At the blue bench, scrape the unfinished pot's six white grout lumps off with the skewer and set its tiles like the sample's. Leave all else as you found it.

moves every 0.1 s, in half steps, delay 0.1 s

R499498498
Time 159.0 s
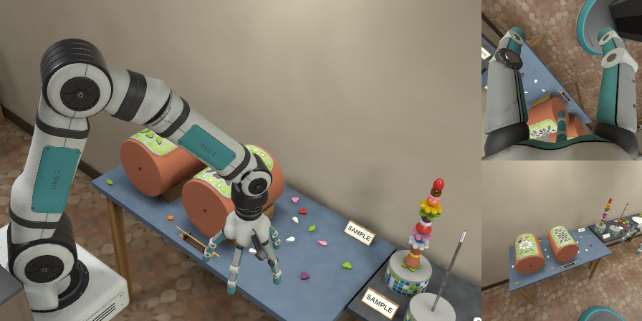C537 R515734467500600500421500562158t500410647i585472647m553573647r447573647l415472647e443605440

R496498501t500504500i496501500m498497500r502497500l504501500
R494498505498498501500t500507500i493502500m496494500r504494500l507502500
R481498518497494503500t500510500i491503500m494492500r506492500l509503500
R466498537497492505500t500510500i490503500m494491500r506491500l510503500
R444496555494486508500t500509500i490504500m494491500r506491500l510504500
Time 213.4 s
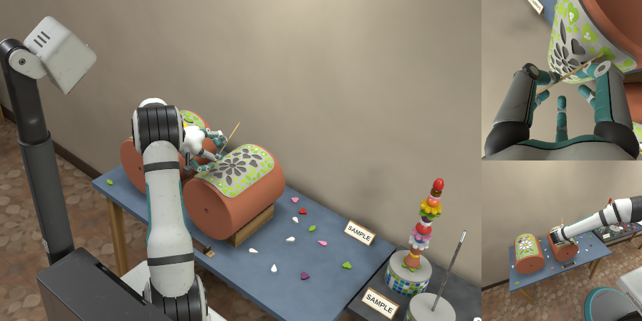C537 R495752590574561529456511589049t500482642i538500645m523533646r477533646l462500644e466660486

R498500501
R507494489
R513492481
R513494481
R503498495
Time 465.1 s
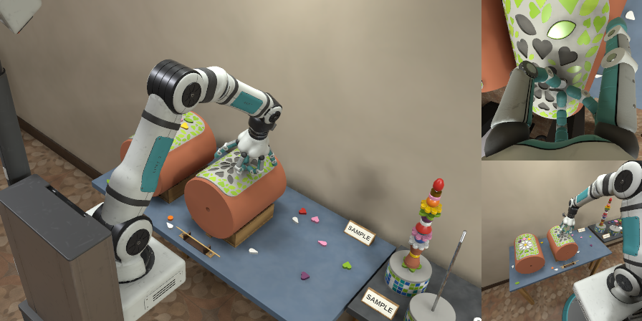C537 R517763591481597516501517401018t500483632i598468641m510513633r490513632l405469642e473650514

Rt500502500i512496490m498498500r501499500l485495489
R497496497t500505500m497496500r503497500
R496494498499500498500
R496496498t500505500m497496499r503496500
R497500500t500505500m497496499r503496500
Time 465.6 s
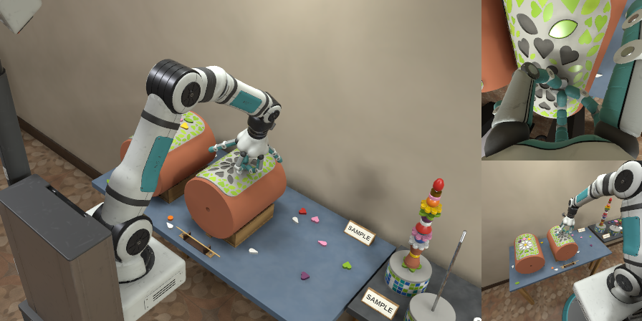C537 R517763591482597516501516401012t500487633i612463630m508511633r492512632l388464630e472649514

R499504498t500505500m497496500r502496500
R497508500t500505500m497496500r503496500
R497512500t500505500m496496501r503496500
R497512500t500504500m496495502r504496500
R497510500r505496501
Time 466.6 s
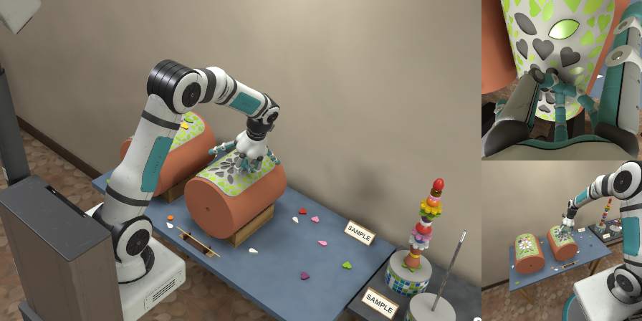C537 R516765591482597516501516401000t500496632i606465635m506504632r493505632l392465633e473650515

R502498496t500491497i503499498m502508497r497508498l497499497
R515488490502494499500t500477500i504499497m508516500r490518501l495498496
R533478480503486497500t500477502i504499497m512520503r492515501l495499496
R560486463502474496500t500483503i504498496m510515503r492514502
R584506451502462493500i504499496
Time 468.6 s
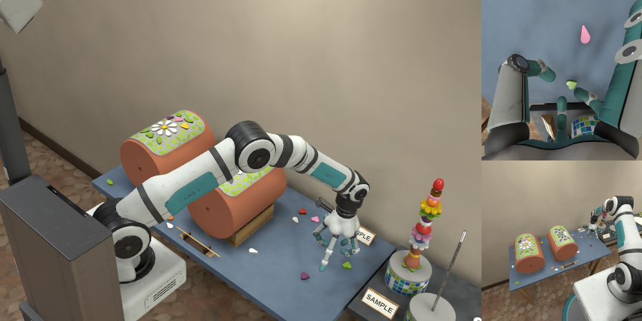C537 R590807545494600500599505486042t500471632i613464629m517524633r483524632l387464629e515686511

R546538464499470490500
R526520478499480493500
R512508490
R503502497500498497500
hold
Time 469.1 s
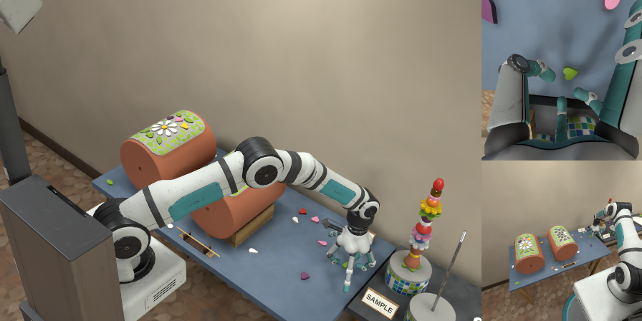C537 R600815538500600500600500506042t500471632i613464629m517524633r483524632l387464629e520696508

hold
R499496498500500500500
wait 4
R497498500
R496498501
hold
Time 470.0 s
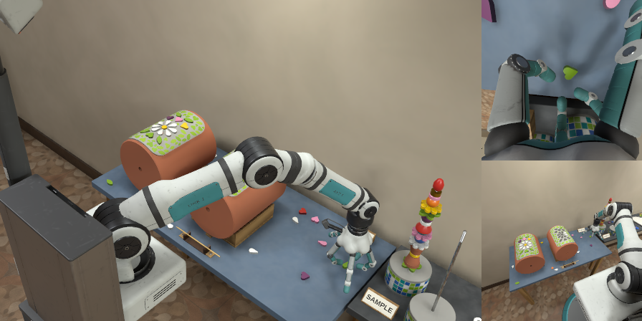C537 R600815538500600500600500507042t500471632i613464629m517524633r483524632l387464629e520696508

hold
hold
R498508510t500504500m498497500r501497500
R498520520t500505500m497496500r502496500
R497528518t500505500m497496500
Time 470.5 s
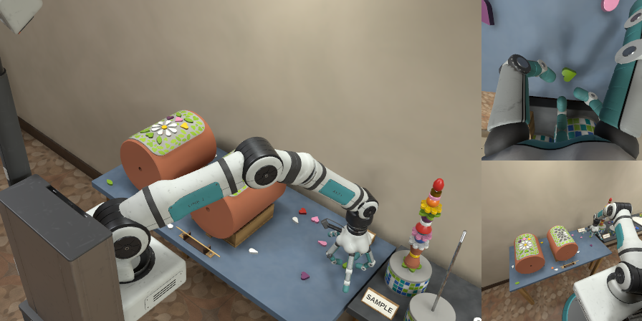C537 R599817540500600500600500506040t500473632i613464629m517523633r484523632l387464629e520696509

R496528511t500504500m497496500r503496500
R497522505t500504500m497496499r503496500
R498516501t500504500m497496499r503496500
Rt500504500m497496500r503496500
R499500498t500504500m497496500r503496500
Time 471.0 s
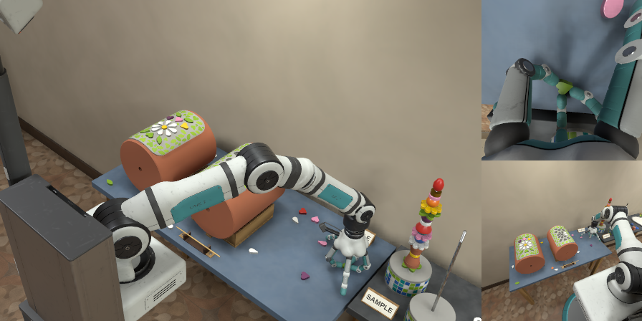C537 R599823542500600500600500507026t500480632i613464629m512517632r487517632l387464629e521702511

Rt500502500m497496500r503496500
Rt500501499i499500501m499499499r501499499l501500500
Rt500503497i496501504m498498497r502498497l503501502
Ri494501505l504501504
Rt500504498i494502505m497497498r502497498l506502505
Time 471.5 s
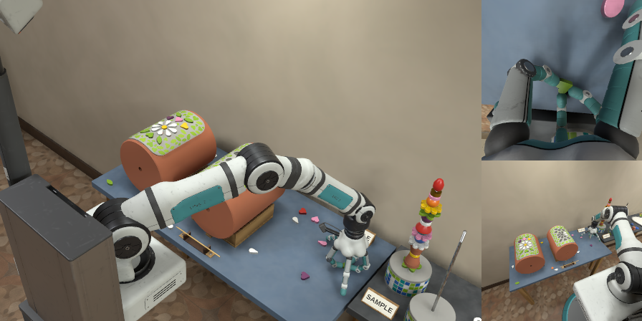C537 R599823542500600500600500506022t500481632i612464630m511516633r489515632l389464631e522702511

Ri495502505m498496498
Rt500504498i494502505m497496498l506502505
Rt500505498i494502505m497495497l506502505
Rt500505497i494502504m497495496r502496498l506502504
R497496500t500506497i495501503m497494496l506502504
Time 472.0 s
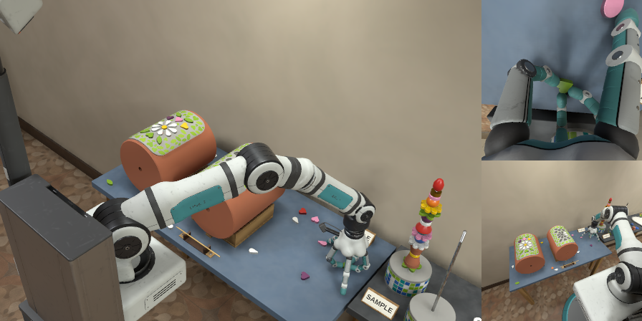C537 R599823542500600500600500507022t500481633i603467638m511516633r489515632l397467637e521702511

R496488501500500503500i495501503l506502504
R482470507500506503500i493502504l507502504
R466454515498512504500t500505496i493502504m497495496r502497498l507502504
R444438523497518505500t500504497m497496497r501498499
R428432532495522507500i495502502l505501502
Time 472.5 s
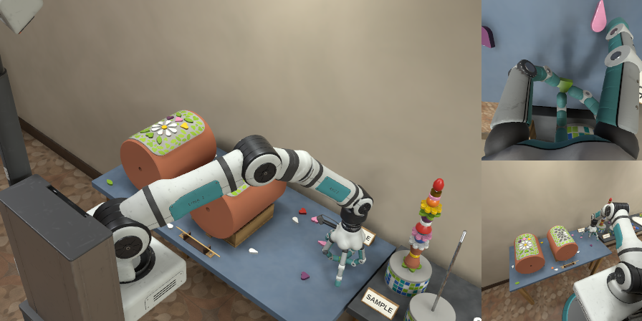C537 R594816545498600499600502501021t500481633i595469642m512515633r489515632l406470643e520697511

R416426537495526507500
R413426536495526507500t500505496i497501502r502497498l503501501
R412426535497526505500i498501501m497495496
R412426535497526505500t500506496r503496497
R413424533497526503500
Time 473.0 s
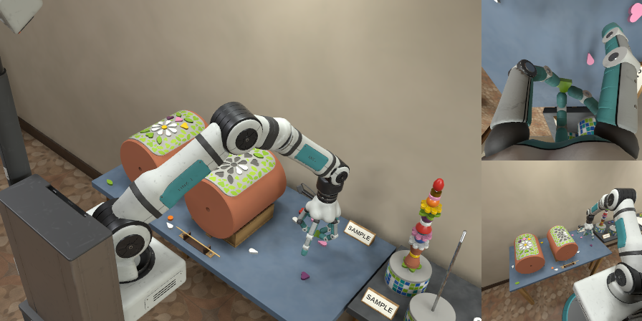C537 R572797554493600496597506477021t500482633i590471645m511515632r489515633l410471644e507676515

R412424532498524501500
R411426530498524501500l501500501
R411428530500524500500
R409430532502522499500
R406430531502520499500
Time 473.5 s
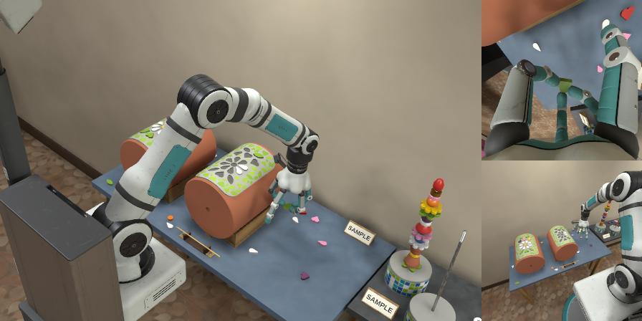C537 R548777563492600497589506455021t500482633i589471645m511514632r489515633l411471645e489658513

R404434531502516499500
R402440532503512497500
R400450534502506496500
R396458535502498496500
R395468536500492497500
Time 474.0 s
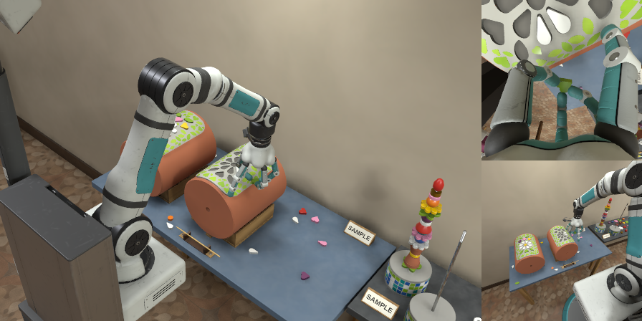C537 R521762572496600499584503446021t500482633i589471645m511514632r489515633l411471645e469646508

R399474535500488497500
R415482529500488497500
R433488522500490497500
R458494512502494499500t500505496m497497497r501496497
R480496504501496502500t500504497m497497498r501497498l499500500
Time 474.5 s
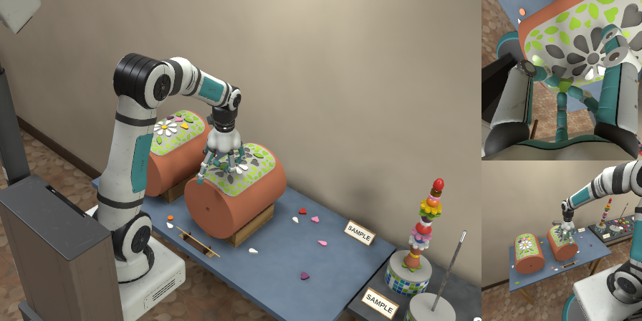C537 R500757580500600499589500454021t500482633i589471645m511514632r489515633l411471645e457641505

R494496499i501500500l499500499
R499498498l499500499
Ri501499500l499500499
hold
hold
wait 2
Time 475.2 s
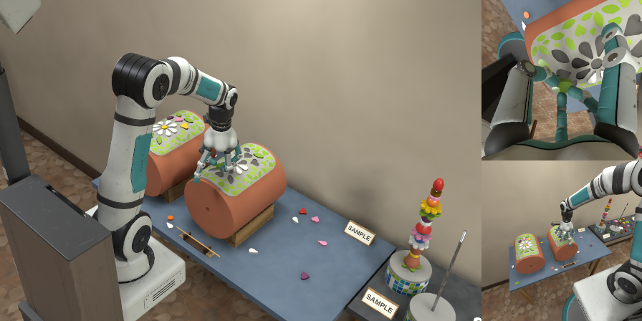C537 R497757581499600500589501455021t500482633i590470645m511515633r489515633l410471644e456641504

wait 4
R503498495
hold
hold
hold
R497504497500508497500
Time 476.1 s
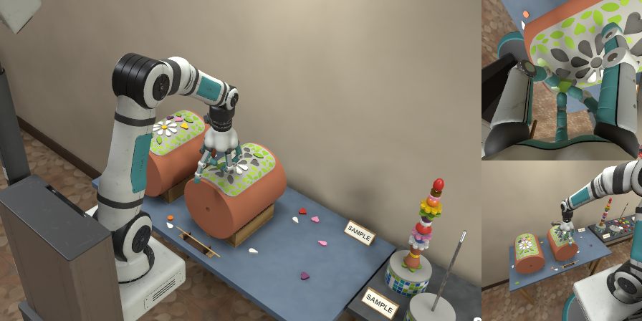C537 R498757580499600500589501455021t500482633i590470645m511515633r489515633l410471644e456641504

R497512497500514497500
R499518496502512499500
R500520497502508499500
R500516497
R500510497500502500500
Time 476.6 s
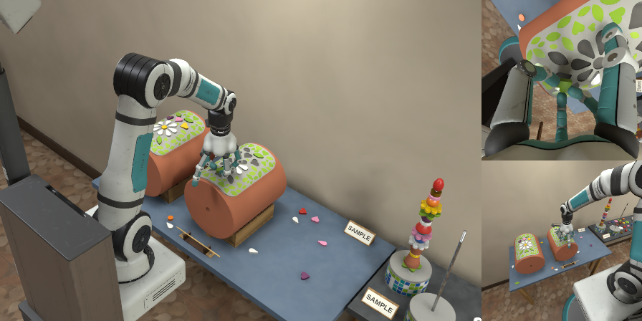C537 R497761580501600500585499448021t500482633i590470645m511515633r489515633l410471644e457642505

hold
hold
hold
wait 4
R499502498500502500500
R497506500500506500500
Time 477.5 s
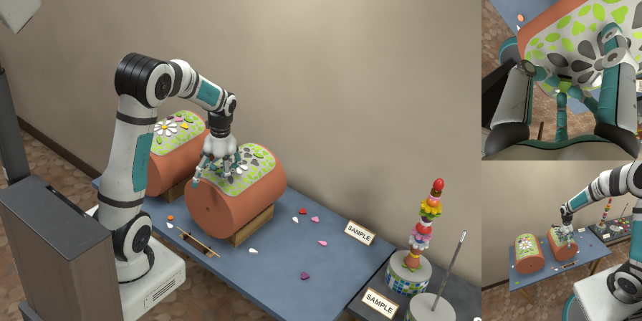C537 R497762580501600500585499447021t500482633i590470645m511515633r489515633l410471644e457642506

R497508500
R500506497
R502504499
R502502499r501496498
R502502496t500505496i499501500m497496497r502496497
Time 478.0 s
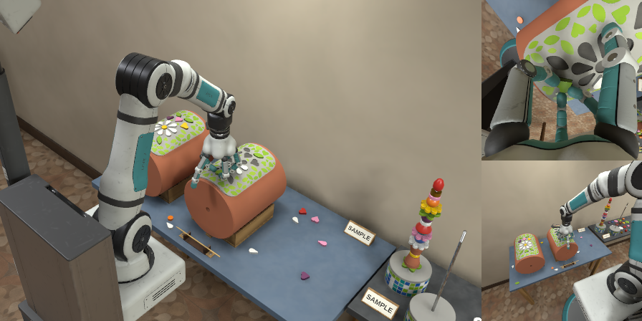C537 R497764581501600500583499445021t500482632i590470645m511515632r489515633l410471644e458642507

R502502493r502495497l501500501
R499502493t500506496
R498500494
R496500495
R496500498
R497500497
R500500497
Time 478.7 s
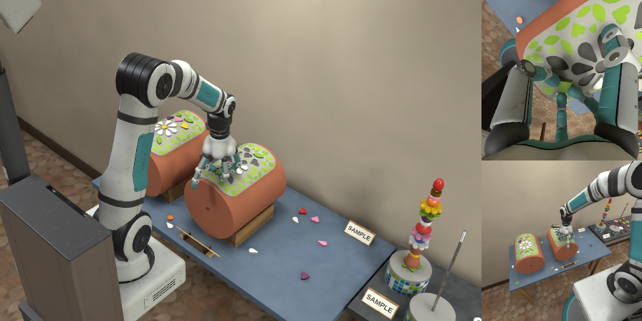C537 R497764581501600500583499445021t500482632i590471645m511515632r489515633l411471645e457642507

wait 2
Rt500503498m498498498r501497498
Rt500499500m500499500r500499500
Rm500501500r500501500
R499498496m501501500r499501500
Rt500498500m501502500r499502500
R500498497m501502500
Rt500497500m502502500r498502500
hold
Rm501501500
hold
R500496497
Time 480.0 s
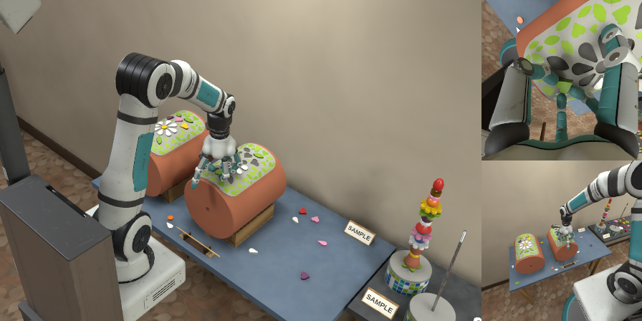C537 R497764581501600500583499445029t500478632i589471645m513518632r487518633l411471645e458642507

R500490497
R500486497i502499499l498500499
Ri511496494l488496493
Ri516495491l487496492
Ri515495490l487496492
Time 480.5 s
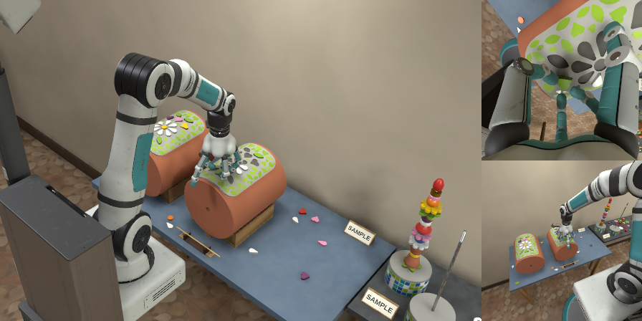C537 R497762581501600500583499445029t500478632i595469642m513518632r486518633l405469643e457642506

Ri512496491l488496491
Rt500503500i510497492m498498500r503497499l488496490
R504496499501500502500t500505500m497497500r503496500
R504494502m497497500r503496500
R503496500t500504500m497496500r503496500
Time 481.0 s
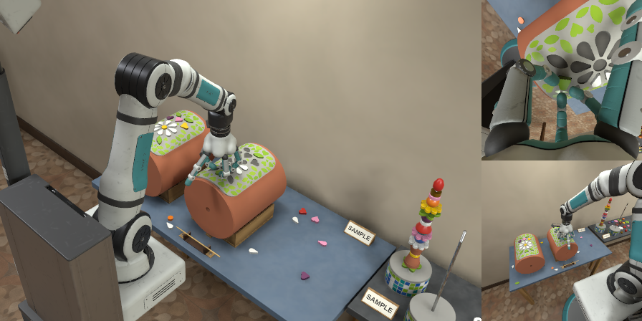C537 R497762581500600500584500445023t500481632i612464630m512516632r489516633l389464630e457642507

Rt500504500m497496500r503496500
R500500497t500504500m497496500r503496500
R499504496t500504500m497496500r503496500
R499510496t500505500m497496500r503496500
R500512497t500505500m497496500r503496500
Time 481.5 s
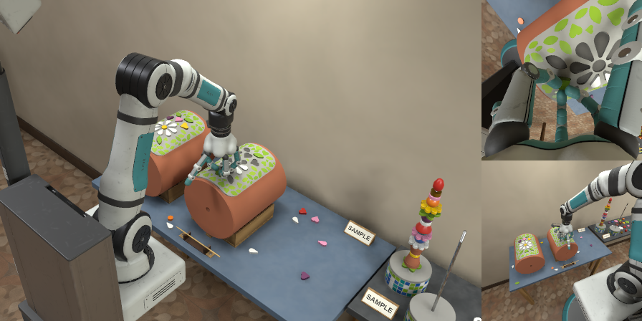C537 R497763581500600500583500445010t500487632i613464629m508511633r492510633l387463629e458642507

R500512497t500505500m497496500r503496500
R500512497t500504500m497496500r504496500
Rt500504501m496496501r504496502
Rt500504501m496497502r505497503
Rt500503498m497499498r504499498l500500501
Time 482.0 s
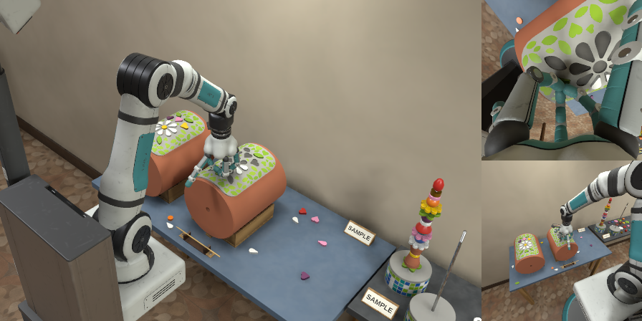C537 R498764581500600500583500445000t500493633i613464629m506506633r494504633l387463629e458643508

Rt500512490i497501502m491492491r509492491l502501502
R499510498t500509491i498501502m493494492r507495492
R499504498t500496497i499500501m500504497r500505497l501500501
R506492501t500482500i502499498m508515501r493514499l499499499
R519476505501502502500t500480502m510517501r490518501
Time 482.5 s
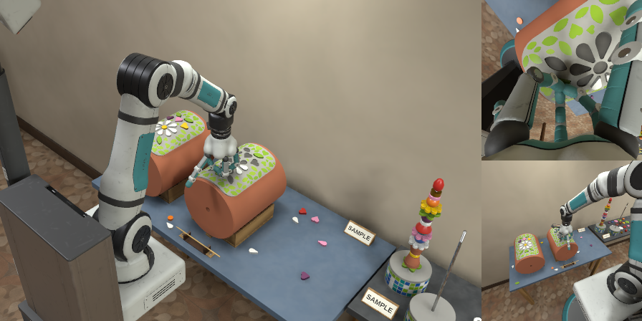C537 R497764581500600500584500445001t500493631i611464631m507506631r493505631l388464630e458643508

R548468507503504503500t500481503m510515502r491515502l499500499
R580476509504504505500t500490501i503499497r493510502
R604490509502504506500i503499498
R614502506501502504500m501502500
R616514502500498503500
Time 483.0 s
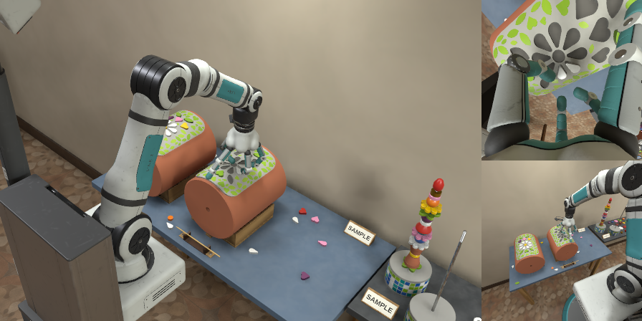C537 R516759585496600502582504442042t500471633i611464631m517523633r483523633l387464629e465645511

R614526496500494503500
R610540494500490503500
R603550495500486500500
R596560496499484498500
R590568498499482498500
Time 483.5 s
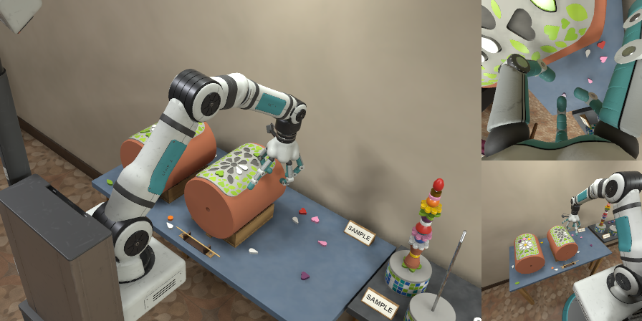C537 R546769584493600500586506450043t500471633i612464629m517524633r483524633l387464629e483658520

R584576500500480500500
R576582504502480499500
R568586506502478496500
R560590512501478494500
R554594515501478494500
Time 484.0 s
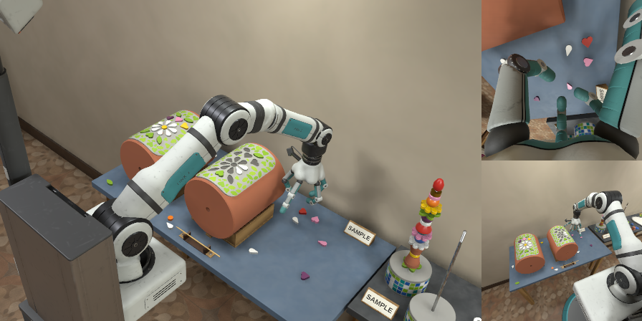C537 R567791586494600499594506467043t500471633i612464629m517524633r483524633l387464629e500679527

R550594516503478495500
R543584514505480493500
R533568511504484492500
R522548508502488493500
R511526504
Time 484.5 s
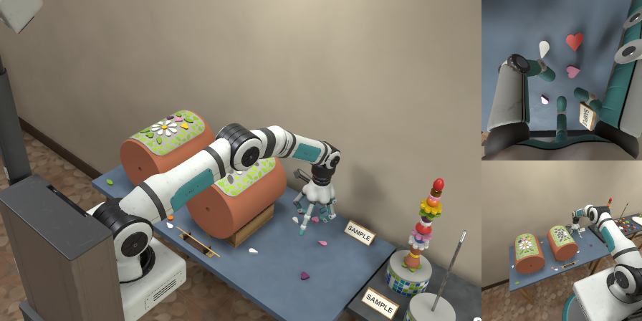C537 R578813590498600499599502484043t500471633i612464629m517524633r483524633l387464629e509702532

R504508502500498497500
R500500500502498499500
hold
hold
hold
hold
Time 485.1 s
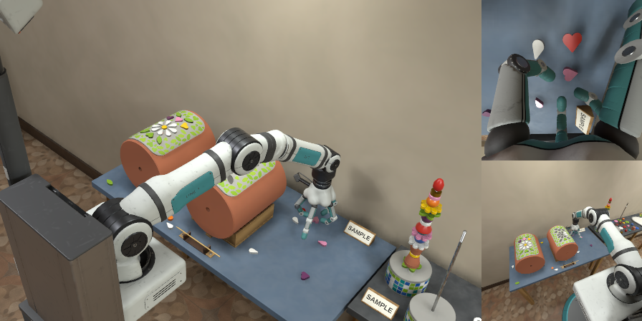C537 R580816590499600500599501486043t500471633i612464629m517524633r483524633l387464629e510706533

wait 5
R497498500
hold
hold
hold
R501508507t500505500m498497500r502497500
R503516516t500506500m497496500r503496500
R503524516499502498500t500506500m497496500r503496500
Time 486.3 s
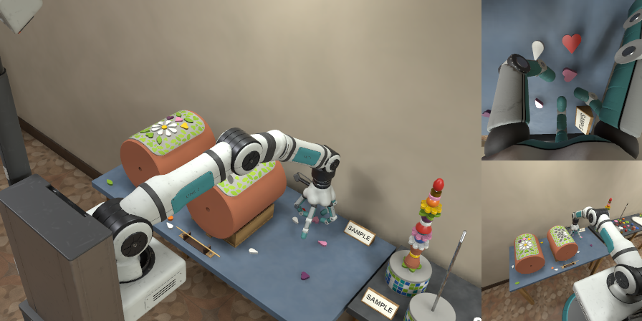C537 R579816591499600500599501486043t500471633i612464629m517524633r483524633l387464629e509707533

R501526510t500505500m497496500r503496500
R500522503t500504500m497496500r503496500
R499514498t500504500m497496500r503496500
Rt500505500m497496500r503496500
R499500498t500505500m497496500r503496500
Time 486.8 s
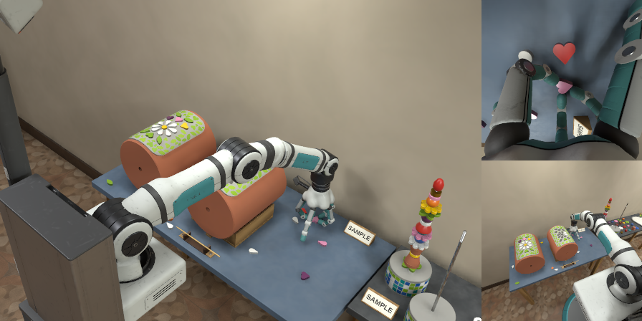C537 R580823594500600499599500485026t500480633i612464629m513517633r487517633l387464629e510715535

Rt500500499m499499499r501499499
Rt500502497i499500501m498498497r502498497l502500502
Rt500504496i495502504m497496496r503496496l505501504
Rt500505496i494502505l506502505
Ri494502505l506502505
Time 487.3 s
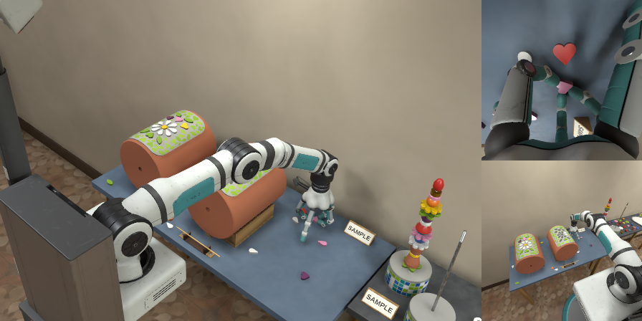C537 R580823594500600499599500485023t500481632i611464630m512516632r489516632l389464630e510715535

Rt500505497i494502505l506502505
Ri494502505l506502505
Ri494502504m497495497l506502504
Ri494502504l506502504
R499494498i494502504l506502504
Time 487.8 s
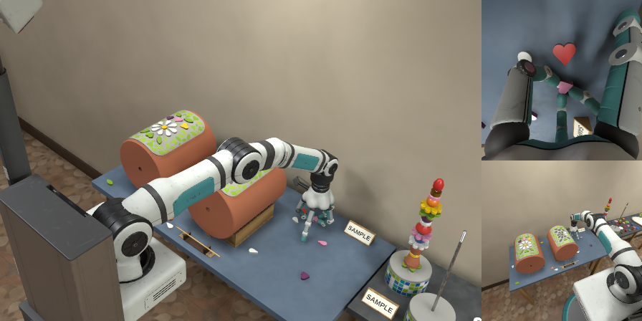C537 R580823594500600500599500485022t500482632i603467637m512516633r489515632l397467637e510715535

R499486498501498502500i493502504l506502504
R493466504505494503500i493502504l507502504
R486442509508490506500i493502504r502497498l507502504
R476418515512482511500i494502503l506502503
R467404520514474514500i494502503l505502503
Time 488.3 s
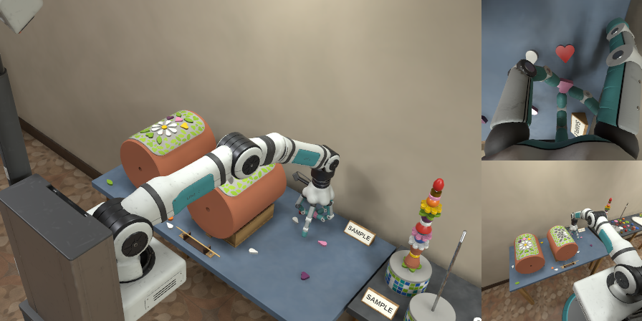C537 R579816595498600503599503489022t500481632i595469642m512516633r489515632l406469643e509709534

R461394522519468513500
R458394522520464512500m497495496l502501501
R458396522523460509500
R455400522524454506500
R451404520523448502500
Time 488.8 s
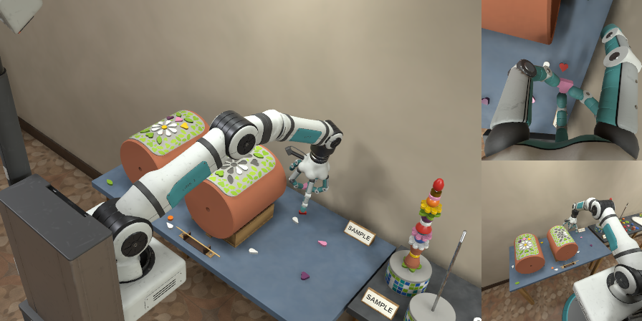C537 R568790602484597517597512521022t500481632i589471645m512516633r489515632l411471645e505690530

R447410518520442496500
R446424514518436490500
R445440509514430486500
R447456505510428481500
R449464504507426481500
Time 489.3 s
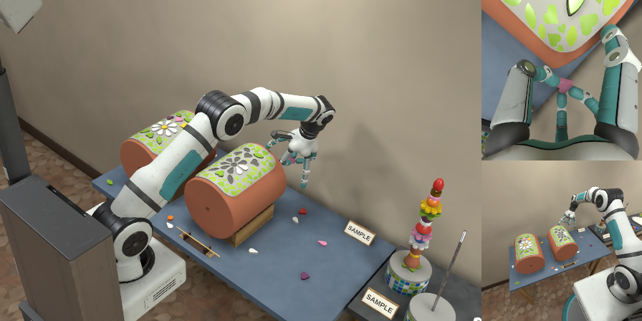C537 R554768606478595523571499571022t500481632i589471645m512516632r489515632l411471645e497675527

R450470503505424481500
R450474503503424479500
R452478501503424479500
R452482499502424480500
R452484499500424482500r501497499
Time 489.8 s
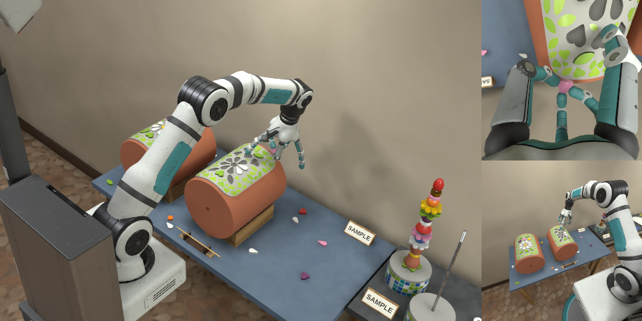C537 R541761607484598514507487599022t500481632i589471645m512516632r489515632l411471645e486665527

R452486499500424484500
R453488500498424486500
R453490500498422486500
R452492499498424486500
R455494496497428487500
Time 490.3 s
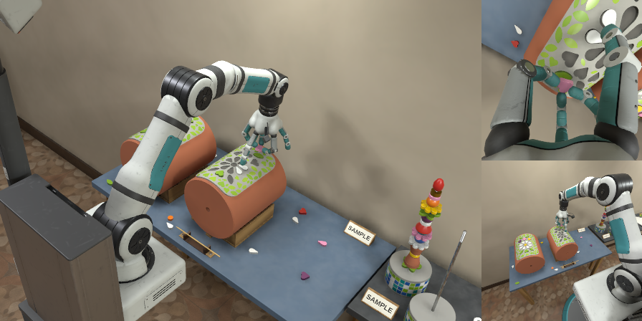C537 R528758608492600505438491578022t500481632i589471645m512516632r489515633l411471645e477659527

R463496497497438490500
R472498497496452493500
R483498498499470496500
R493498498500486497500
R497498497500494500500m498495497r501499499
